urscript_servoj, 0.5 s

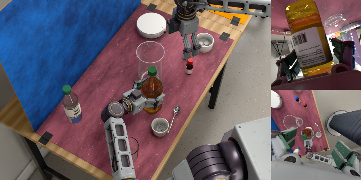R joints 140 -13 -121 64 -28 83 139, 501 188 454, 1 0 -100, -99 -16 -1, 112. L joints -6 37 5 103 100 -62 -71, 555 278 116, 47 -82 -34, 87 49 1, 97. Torso joints 343. Camera -356 546 1527, 55 -12 -83, -25 -97 -3
servoj([2.4389, -0.2299, -2.1148, 1.1088, -0.4955, 1.4565, 2.4291]) # right
rq_move(0) # right
servoj([-0.1041, 0.6390, 0.0920, 1.7921, 1.7507, -1.0805, -1.2357]) # left
rq_move(33) # left
set_torso([0.343])

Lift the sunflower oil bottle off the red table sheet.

servoj([-0.1050, 0.6409, 0.0900, 1.8069, 1.7441, -1.0753, -1.2189]) # left
rq_move(93) # left
